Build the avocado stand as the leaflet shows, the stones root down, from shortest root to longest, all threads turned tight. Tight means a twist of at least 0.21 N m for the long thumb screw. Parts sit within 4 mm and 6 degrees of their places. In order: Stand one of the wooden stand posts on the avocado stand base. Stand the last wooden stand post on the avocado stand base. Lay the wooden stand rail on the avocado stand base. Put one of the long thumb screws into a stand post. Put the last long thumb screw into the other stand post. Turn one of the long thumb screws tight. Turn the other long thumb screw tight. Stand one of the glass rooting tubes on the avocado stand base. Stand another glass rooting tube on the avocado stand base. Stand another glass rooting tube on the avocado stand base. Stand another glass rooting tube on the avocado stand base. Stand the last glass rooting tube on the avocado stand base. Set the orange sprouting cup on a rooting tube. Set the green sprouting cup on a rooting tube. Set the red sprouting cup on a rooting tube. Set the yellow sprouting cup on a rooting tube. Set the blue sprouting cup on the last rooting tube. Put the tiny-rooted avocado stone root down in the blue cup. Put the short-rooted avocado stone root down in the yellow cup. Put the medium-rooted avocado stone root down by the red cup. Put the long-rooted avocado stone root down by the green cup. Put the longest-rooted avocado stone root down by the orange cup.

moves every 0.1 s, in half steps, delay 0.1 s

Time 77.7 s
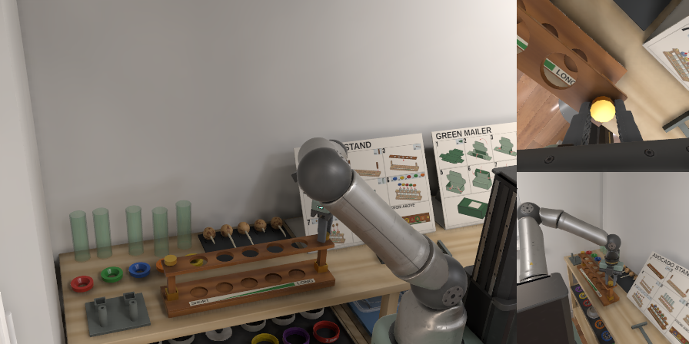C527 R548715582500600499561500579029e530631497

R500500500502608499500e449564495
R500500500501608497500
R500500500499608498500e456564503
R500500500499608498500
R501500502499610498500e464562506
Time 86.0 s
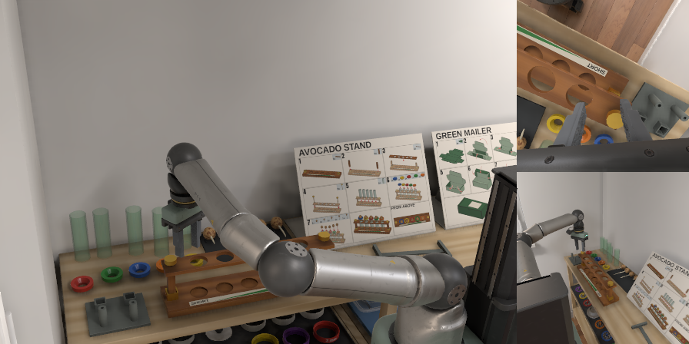C527 R460705546501600501443501418042e515664477

R456524520499472503500
R474522518501484502500
R489518510500492500500
hold
R501504504
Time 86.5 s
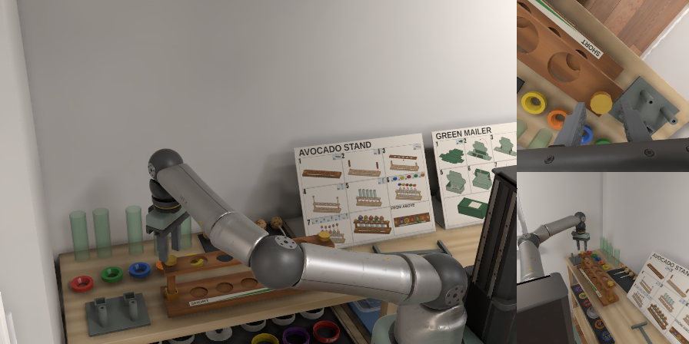C527 R453710549501600500456500410042e513666483

hold
R500500500
R500500500501500502496
R500506500
R500512500500500500500
R500516500
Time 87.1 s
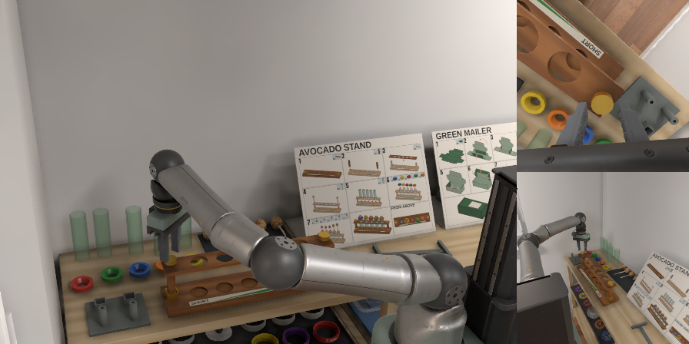C527 R454711550500600500455500410038e513666482

R501518502
R500514500
R500508500500492500500
R500504500500454500500
R500502500500414500500e503492501
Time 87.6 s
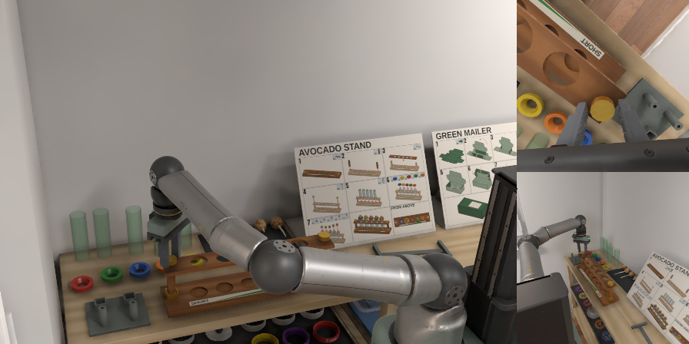C527 R454714550500600500462500407038e513667482

R500500500500396500500
R500500500500392500500
R500500500500392500500
R500498500502392499500e504486501
R500500500502392499500
